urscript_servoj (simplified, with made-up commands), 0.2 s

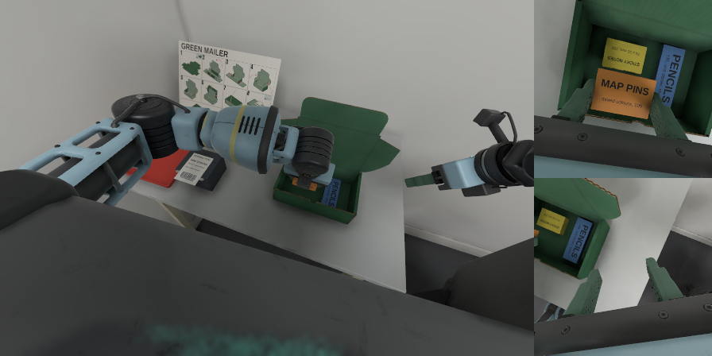R joints 132 62 -117 120 81 -56 31, 492 -260 202, 38 21 -90, 50 -87 1, 60. L joints 98 15 -93 102 55 -84 84, 487 -2 105, 37 -4 -93, -9 -100 0, 69. Torso joints 458. Base. Head 16 55. Camera 150 20 564, 55 16 -82, 28 -96 0
right: servoj([2.3007, 1.0862, -2.0459, 2.1025, 1.4163, -0.9711, 0.5346])
right: rq_move(116)
left: servoj([1.7034, 0.2658, -1.6201, 1.7756, 0.9661, -1.4596, 1.4680])
left: rq_move(95)
set_torso([0.458])
set_base([0.000, 0.000, 0.0000])
set_head([0.2799, 0.9589])

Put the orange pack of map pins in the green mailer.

right: servoj([2.2998, 1.0870, -2.0465, 2.1028, 1.4158, -0.9705, 0.5342])
left: servoj([1.6388, 0.2559, -1.6787, 1.7146, 0.8935, -1.3821, 1.4683])
left: rq_move(102)
set_base([0.000, 0.000, 0.0003])
